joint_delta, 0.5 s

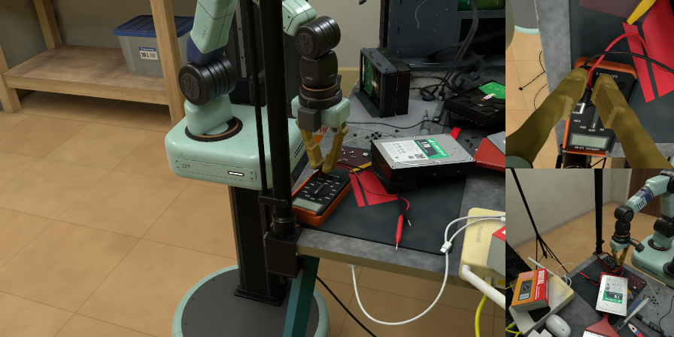R joints -70 13 109 3 59 83, 141 251 51, -5 1 -100, 26 97 0, 7. Torso joints 539. Camera 908 479 541, -77 -36 -53, -38 92 -8

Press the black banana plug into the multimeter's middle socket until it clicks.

R452509513429479587499 T499
